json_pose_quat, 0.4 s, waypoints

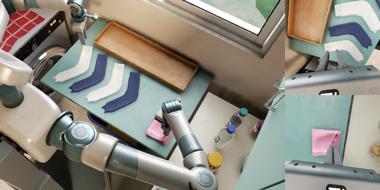R 410 -447 899, 0 -5 -100, -6 -100 5, 4. L 591 184 992, 0 0 -100, -90 -44 0, 29. Base. Camera -98 -544 2205, 42 21 -88, 53 -85 5
{"right": {"position": [0.410, -0.447, 0.899], "rotation": [0.024, 0.999, -0.032, 0.000], "gripper": 0.004}, "left": {"position": [0.591, 0.184, 0.992], "rotation": [0.002, 0.848, -0.531, 0.000], "gripper": 0.029}, "base": [0.000, 0.000, 0.000]}

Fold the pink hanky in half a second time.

{"right": {"position": [0.409, -0.457, 0.886], "rotation": [0.019, 0.999, -0.043, -0.002], "gripper": 0.000}}
